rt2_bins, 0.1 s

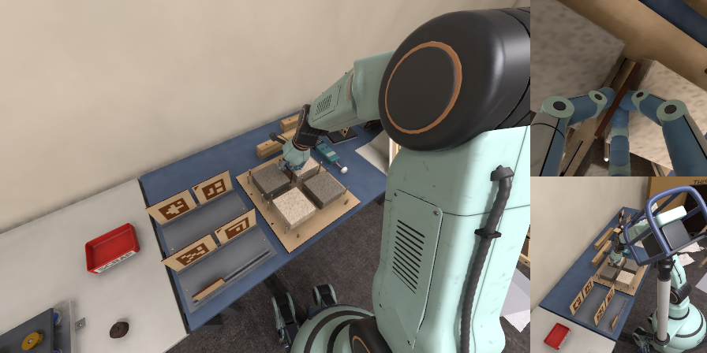R 491 20 74, 23 14 -96, 38 -92 -5, 2, tips 0 -12 147, 5 5 146, -6 5 145. Base. Head -12 53. Camera 48 195 627, 60 -12 -79, -20 -98 0

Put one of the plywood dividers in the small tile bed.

0 128 128 130 128 128 128 255 128 128 128 128 128 128 128 128 128 128 128 128 128 128
